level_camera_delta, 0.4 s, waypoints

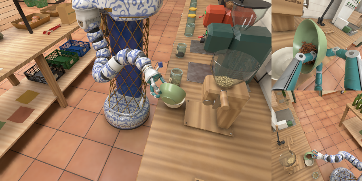R 133 545 542, 46 33 -82, -89 21 -41, 29, tips 0 8 133, 22 20 134, -21 21 135. Camera 672, -1 69 72, 100 2 0

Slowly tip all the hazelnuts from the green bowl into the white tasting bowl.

R500500500500500500499t500513487i498491498m501489498
